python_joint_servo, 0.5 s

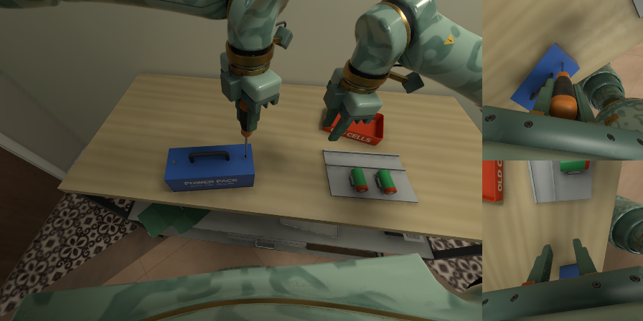R joints 81 54 -66 120 -141 132 106, 421 -244 191, 0 0 -100, -100 1 0, 34. L joints 121 4 -104 92 -96 94 -7, 424 -43 236, 1 0 -100, -89 -46 -1, 28. Torso joints 318. Base. Camera 142 -6 520, 54 -5 -84, -9 -100 0
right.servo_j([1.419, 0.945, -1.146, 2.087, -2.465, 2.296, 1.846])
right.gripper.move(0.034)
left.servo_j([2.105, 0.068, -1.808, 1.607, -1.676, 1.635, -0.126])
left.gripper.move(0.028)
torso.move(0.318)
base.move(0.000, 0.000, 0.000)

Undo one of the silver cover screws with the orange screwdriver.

right.servo_j([1.420, 0.944, -1.146, 2.085, -2.465, 2.296, 1.845])
left.servo_j([2.070, 0.067, -1.781, 1.602, -1.721, 1.670, 1.067])
left.gripper.move(0.000)
